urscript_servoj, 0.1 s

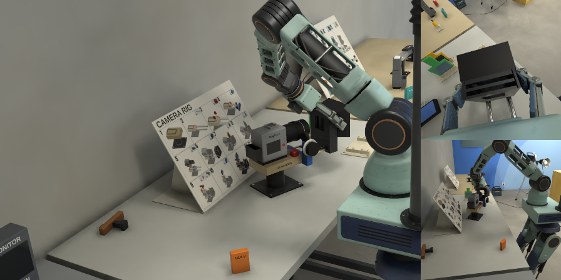R joints -8 45 -49 107 -20 37 -79, 365 -401 157, -30 -63 -72, -91 43 0, 97. Torso joints 416. Base. Camera -401 1293 870, 55 -75 -38, -83 -55 -10
servoj([-0.1458, 0.7840, -0.8467, 1.8737, -0.3456, 0.6505, -1.3704])
rq_move(76)
set_torso([0.416])
set_base([0.000, 0.000, 0.0000])

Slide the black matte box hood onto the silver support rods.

servoj([-0.1765, 0.7823, -0.8458, 1.8758, -0.3424, 0.6706, -1.3495])
rq_move(96)
